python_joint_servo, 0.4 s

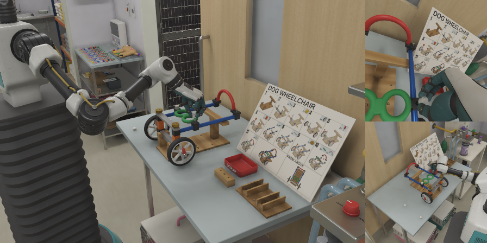R joints 4 55 109 25 -84 59, 445 -512 189, 3 1 -100, 71 -71 2, 8, tips 15 35 124, 24 57 126, 6 59 125, -10 42 56, -22 42 51. Torso joints 436. Base. Camera -383 -1444 734, 58 70 -42, 76 -65 -5
arm.servo_j([0.077, 0.951, 1.903, 0.439, -1.466, 1.026])
arm.gripper.move(0.008)
arm.move_thumb(0.015, 0.035, 0.124)
arm.move_index(0.024, 0.057, 0.126)
arm.move_middle(0.006, 0.059, 0.125)
arm.move_ring(-0.010, 0.042, 0.056)
arm.move_little(-0.022, 0.042, 0.051)
torso.move(0.436)
base.move(0.000, 0.000, 0.000)

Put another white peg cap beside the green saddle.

arm.servo_j([0.078, 0.930, 1.889, 0.413, -1.463, 1.007])
arm.gripper.move(0.000)
arm.move_thumb(0.015, 0.049, 0.119)
arm.move_index(0.022, 0.049, 0.123)
arm.move_middle(0.006, 0.053, 0.122)
